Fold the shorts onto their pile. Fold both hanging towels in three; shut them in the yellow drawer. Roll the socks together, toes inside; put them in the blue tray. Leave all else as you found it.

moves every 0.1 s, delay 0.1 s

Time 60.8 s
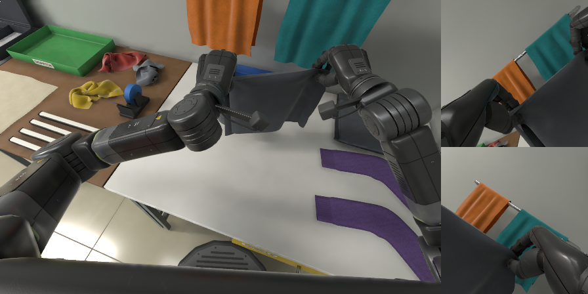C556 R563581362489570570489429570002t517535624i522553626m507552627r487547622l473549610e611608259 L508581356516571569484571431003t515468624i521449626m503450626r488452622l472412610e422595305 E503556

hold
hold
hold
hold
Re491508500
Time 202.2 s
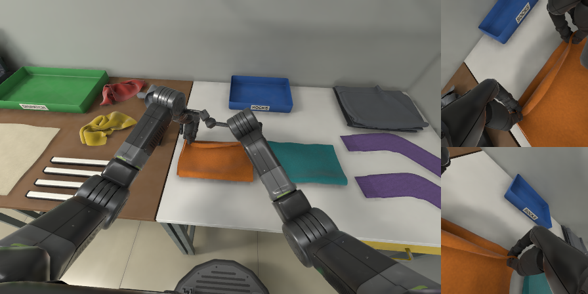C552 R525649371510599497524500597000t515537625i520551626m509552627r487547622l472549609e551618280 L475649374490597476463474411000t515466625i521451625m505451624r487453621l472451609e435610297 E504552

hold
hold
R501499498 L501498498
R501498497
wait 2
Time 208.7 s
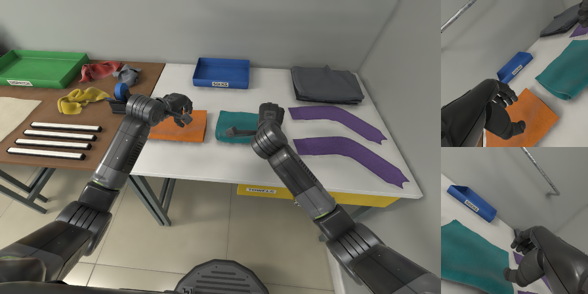C552 R540630379516587548515450585042t515518624i521575626m504575625r487576621l472578609e572621276 L470630384508597525468526409042t515482625i521425625m504425625r487424622l473422609e423618288 E504552

B465458501
B470464501
B475470501
B481477500
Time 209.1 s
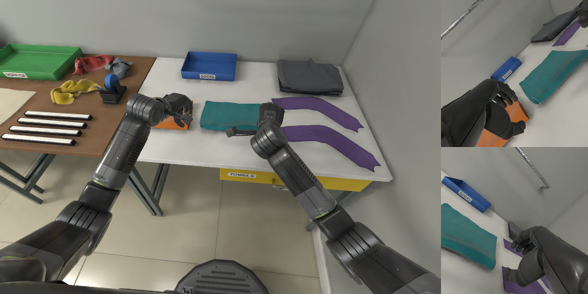C552 R540630379516586548515450585042t515518624i521575626m504575625r487576621l472578609e573621275 L470630384508597525468526409042t515482625i521425625m504425625r487424622l473422609e423618287 E504552

B488485500
B495493500
hold
hold
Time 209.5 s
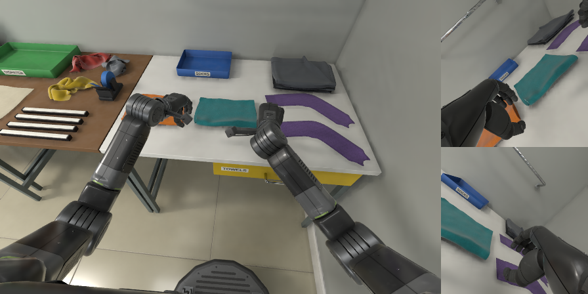C552 R540630379516586548515450585042t515518624i521575626m504575625r487576621l472578609e574621274 L470630384508597525468526409042t515482625i521425625m504425625r487424622l473422609e425618286 E504552

hold
hold
hold
E495502
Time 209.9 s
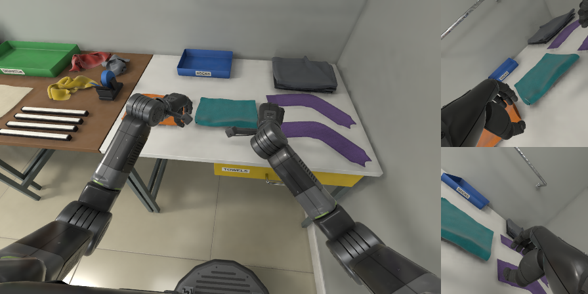C552 R540630378516587547515450586042t515518624i521575626m504575625r487576621l472578609e575621273 L471630384508597525468526409042t515482625i521425625m504425625r487424622l473422609e426617285 E504552

E476507
E454513
E442517
E452514
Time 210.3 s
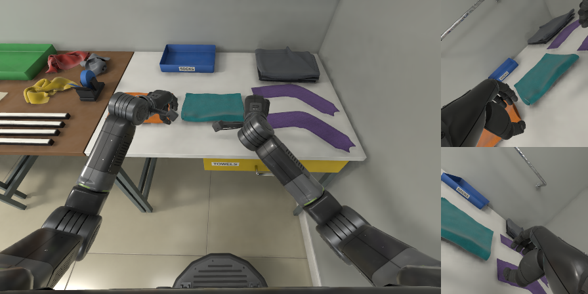C554 R524629382511587549505450587042t515518624i521575626m504575625r487576621l472578609e570620281 L454629380506597525478526406042t515482625i521425625m504425625r487424622l473422609e420617276 E498554

hold
hold
L500499499
hold
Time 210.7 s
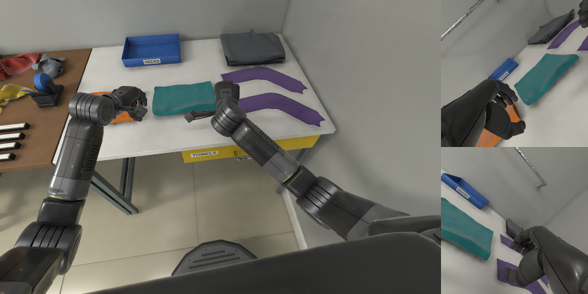C556 R504629384504587550494450587042t515518624i521575626m504575625r487576621l472578609e563620290 L435629373502597526491526404042t515482625i521425625m504425625r487424622l473422609e415616266 E490556

hold
hold
R503499495501500500500t500499500i500501500m500501500r500501500l500501500
R507499489502499501500
R514501481504499502500
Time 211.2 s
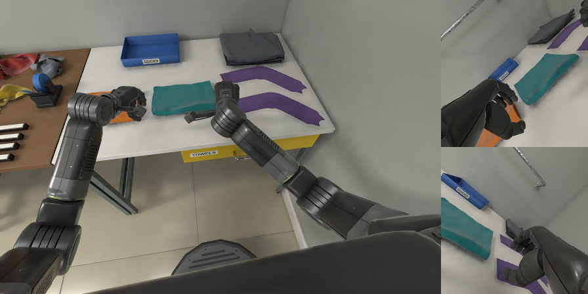C556 R504629383504586551494450586043t515518624i521576626m504575625r487576621l472578609e564620290 L435629372502597526491526404042t515482625i521425625m504425625r487424622l473422609e415616266 E490556

R520503474506498502500
R525505468508498502500
R527508465508498503500
R526511467508498503500
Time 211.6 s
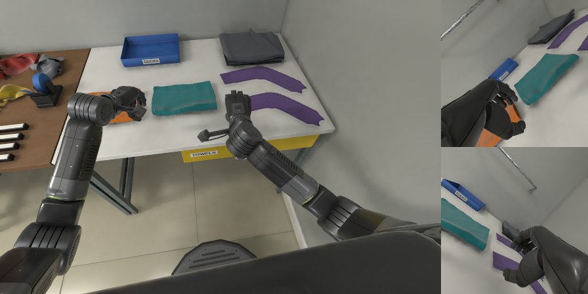C556 R513630372500581559493441581044t515518624i521576626m504576625r487577621l472578609e575624279 L434629372502597526491526404042t515482625i521425625m504425625r487424622l473422609e415616266 E490556

R525513469509497503500
R523514471509497503500
R522516472509498502500
R520519474508498502500e517497459
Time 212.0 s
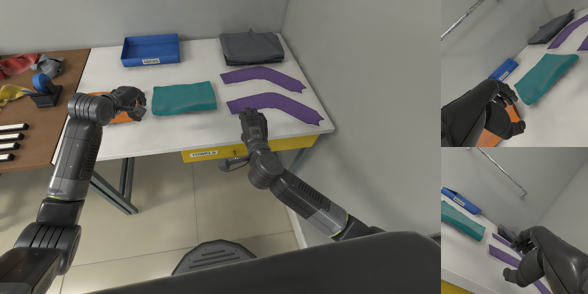C556 R523636359493573568493431572044t515517624i521576626m504576625r487577621l472578609e589624262 L434629373502597526491526404042t515482625i521425625m504425625r487424622l473422609e415616266 E490556

R519523476508498501500
R519528479508498501500
R517533480508498501500
R514534484507498501500
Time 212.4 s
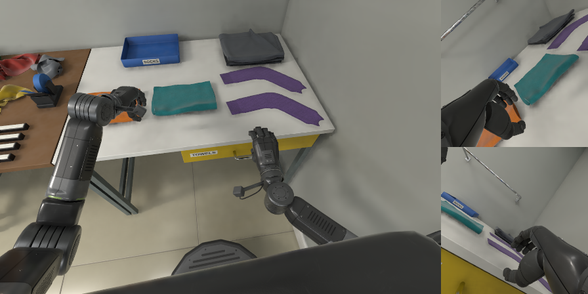C556 R531646350490564576492423563044t515517624i521576626m504576625r487577621l472578609e595623246 L434629373502597526491526404042t515482625i521425625m504425625r487424622l473422609e415616266 E490556

R511531487506498501500
R508522491504498501500
R505514495502499500500
R502506498501500500500
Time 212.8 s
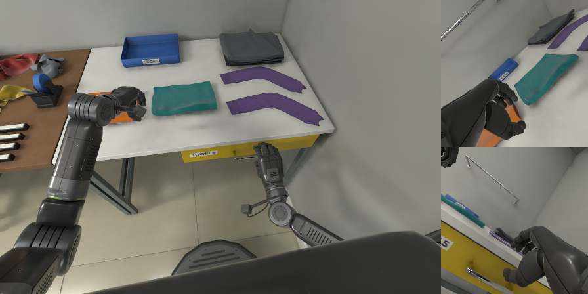C556 R535658345487558581491418557044t515517624i521576626m504576625r487577621l472578609e597621243 L434629373502597526491526404042t515482625i521425625m504425625r487424622l473422609e415616266 E490556

hold
hold
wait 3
R499500501
hold
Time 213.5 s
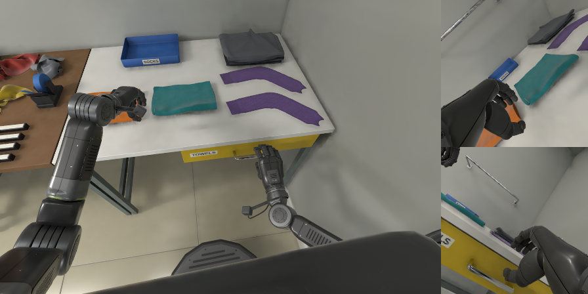C556 R535659345487557581491418557044t515517624i521576626m504576625r487577621l472578609e597621243 L434629373502597526491526404042t515482625i521425625m504425625r487424622l473422609e415616266 E490556

hold
hold
R501511500
R502522500
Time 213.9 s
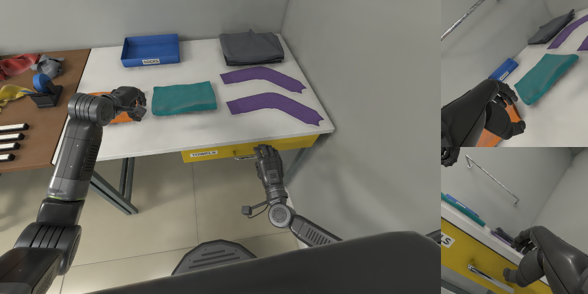C556 R535659345487557581491418557044t515517624i521576626m504576625r487577621l472578609e597621243 L434629373502597526491526404042t515482625i521425625m504425625r487424622l473422609e415616266 E490556

R503527501
R502525501
R501516500
hold
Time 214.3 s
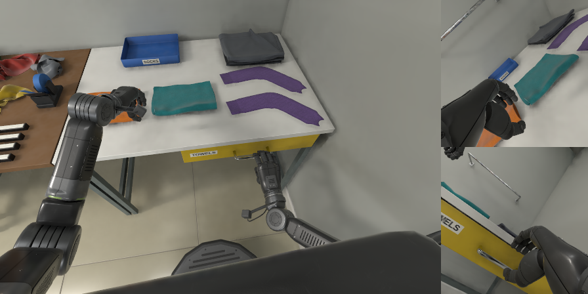C556 R536670345487557581491418556044t515517624i521576626m504576625r487577621l472578609e594623246 L434629373502597526491526404042t515482625i521425625m504425625r487424622l473422609e415616266 E490556

hold
hold
R498502503t500503500i500497500m500499500r500497500l500497500
R495505507t501513498i500492498m500497499
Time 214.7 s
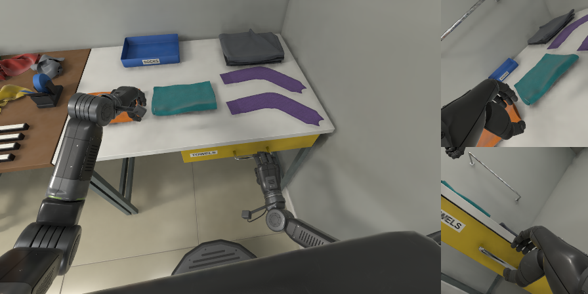C556 R536671345487557581491418557044t515518624i521576626m504576625r487577621l472578609e594623247 L434629373502597526491526404042t515482625i521425625m504425625r487424622l473422609e415616266 E490556

R492508513t500504500i500497500m500499500
R491511517t501513498i500493499m500496500
R492513520t499495501i500502501m500499501
R495513520
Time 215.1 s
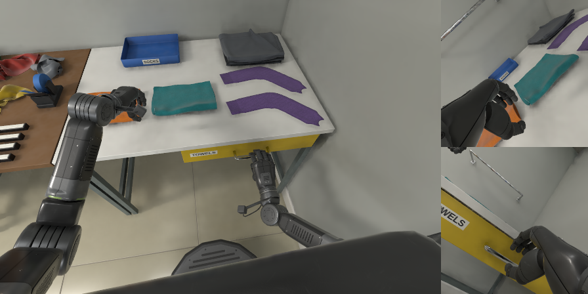C556 R533675351487557581491418556028t516528623i521569625m504573625r487574621l472576609e589625251 L434629373502597526491526404042t515482625i521425625m504425625r487424622l473422609e415616266 E490556

R497510515
R498507510
R499503505
R500500502
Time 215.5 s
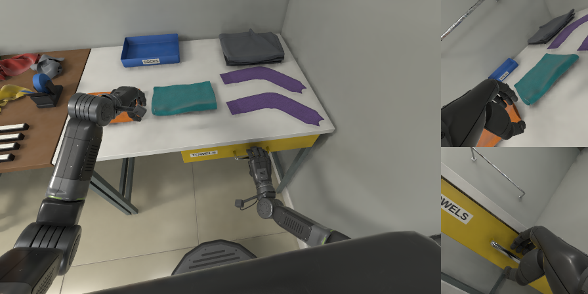C556 R532680357487557581491418556037t515521624i521572626m504573626r487574621l472576609e584627257 L434629373502597526491526404042t515482625i521425625m504425625r487424622l473422609e415616266 E490556

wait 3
Rt500503500i500496500m500497500r500497500l500497500
Rt500505500i500494500m500494500r500495500l500495500
Rt500505500i500493500r500495500l500495500
Rt500505500i500493500m500494500r500495500l500495500
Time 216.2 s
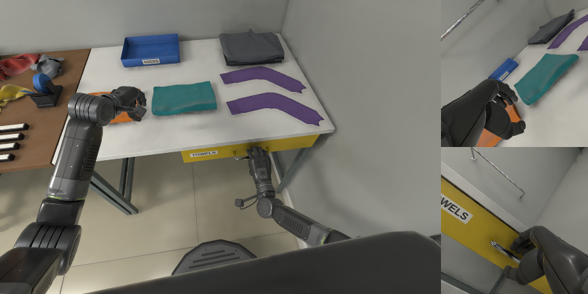C556 R532680357487557581491418557031t515523624i521569626m504570626r487571621l472573609e583627258 L434629373502597526491526404042t515482625i521425625m504425625r487424622l473422609e415616266 E490556

Rt500504500i500493500m500494500r500495500l500495500
Rt500504500i500493500m500494500r500495500l500495500
Rt500504500i500493500m500494500r500495500l500494500
Rt500504500i500493500m500494500r500495500l501494500
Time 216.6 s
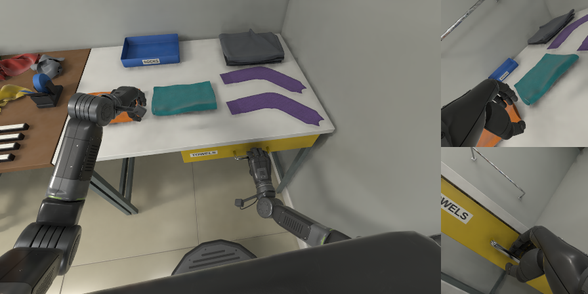C556 R532680357487557581491418557018t515529624i521560626m504562626r487565621l472567609e583627258 L434629373502597526491526404042t515482625i521425625m504425625r487424622l473422609e415616266 E490556

Rt500505500i500493500m500494500r500495500l501494500
Rt500505500i500495499m500494499r500495500l500494500
Rt500505500i500498499m500494500r500495500l500495500
Rt500505500r500495500l500495500
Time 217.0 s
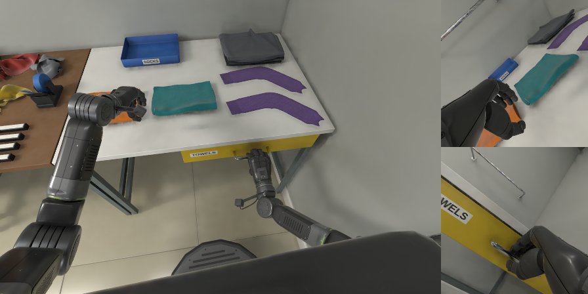C556 R532680357487557581491418556006t515534625i522555627m504555626r487558622l473559609e583627258 L434629373502597526491526404042t515482625i521425625m504425625r487424622l473422609e415616266 E490556

Rt500501500i499496499m500499500r500494500l500495500
Rt501515494i499487496m500496497r501497499l500493500
Rt504530485i498480491m500492494r501494497l501497499
Rt506539477i497476487m501489493r501493497l502496499
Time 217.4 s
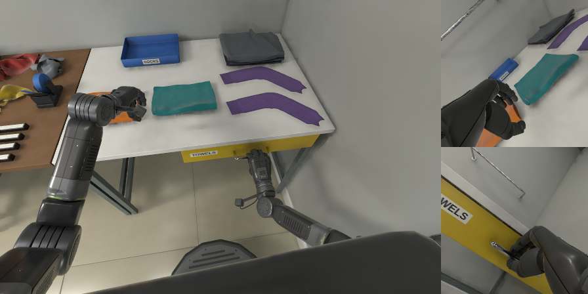C556 R532679358487557581491418556002t515536625i521553626m504552626r487555623l472554610e583627258 L434629373502597526491526404042t515482625i521425625m504425625r487424622l473422609e415616266 E490556

R500500498i497478488m501491495r501495498l502496498
Rt505538479i497478489r501495498l501496499
Rt505537479r501495498
hold
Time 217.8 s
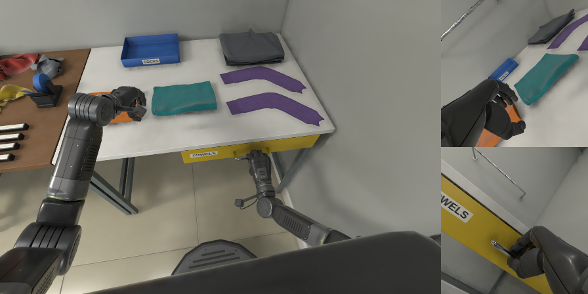C556 R532680357488557581490418556000t516539623i522551625m505550624r488553622l472554610e583627258 L434629373502597526491526404042t515482625i521425625m504425625r487424622l473422609e415616266 E490556

hold
Ri497478489l502495498
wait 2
R500499496
R501499492m500494497e506499498
R502499486
R503499481
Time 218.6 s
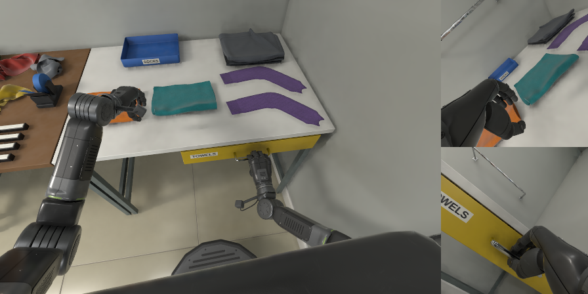C556 R532680356488557581490418556000t515539623i521551625m505550624r488553622l472554610e584627257 L434629373502597526491526404042t515482625i521425625m504425625r487424622l473422609e415616266 E490556

R504499476
R504499473
R504499472
R504499473
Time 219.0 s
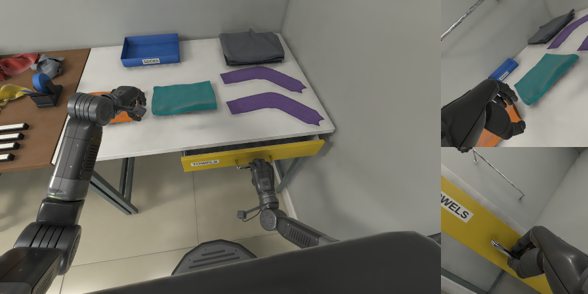C556 R534680346488557581490418556000t515539623i521551625m505550624r488553622l472554610e588626251 L434629373502597526491526404042t515482625i521425625m504425625r487424622l473422609e415616266 E490556

R505499473t505536480r500494497l503495498
R505499473
R505499473
R505499473
